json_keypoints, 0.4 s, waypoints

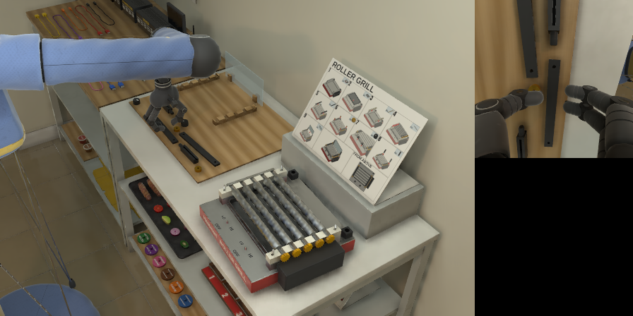R 703 -37 933, 0 1 -100, -99 12 0, 33, tips 0 -29 159, 15 27 160, -15 27 160. Base. Camera -150 -1535 2160, 48 61 -63, 78 -62 0
{"arm": {"points": [703.1, -38.2, 1052.9, 729.8, -40.4, 932.9, 676.9, -34.1, 932.8], "thumb": [0.0, -28.7, 158.9], "index": [15.2, 27.1, 160.0], "middle": [-15.2, 27.0, 160.3]}, "base": [0.0, 0.0, 0.000]}

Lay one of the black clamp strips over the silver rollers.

{"arm": {"points": [713.3, 17.5, 1024.6, 739.2, 14.4, 904.5, 686.3, 21.1, 904.7], "thumb": [0.0, -28.6, 158.8], "index": [15.2, 26.8, 160.1], "middle": [-15.2, 26.7, 160.1]}}
